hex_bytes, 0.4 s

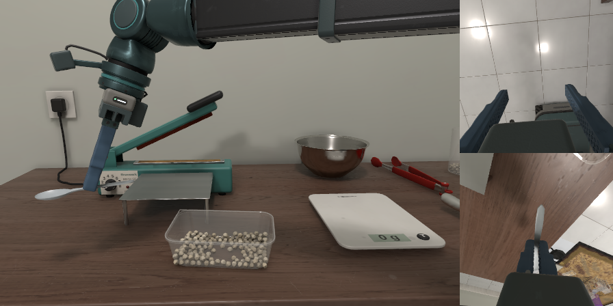R -207 147 430, -35 92 -15, 39 0 -92, 6. L -264 165 -161, 0 100 0, -1 0 100, 80. Camera 277, 0 24 97, 100 2 0

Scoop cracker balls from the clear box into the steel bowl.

7587E480B91277BA66FFC800800800800800800000
